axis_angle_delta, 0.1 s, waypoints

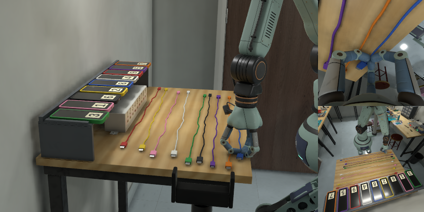R 245 253 -6, 0 5 -100, -100 -7 0, 2, tips 0 -11 127, 7 4 127, -6 4 127. Base. Camera 321 1302 474, 15 -94 -31, -99 -16 1

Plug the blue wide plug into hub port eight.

position: -0.1 -0.1 -0.7; rotation: -0.08 0.55 -0.83 0.6; gripper: 0.0; thumb: 0.0 0.6 -0.1; index: -0.6 -0.4 -0.3; middle: 0.6 -0.4 -0.4
base: 0.0 0.0 0.0
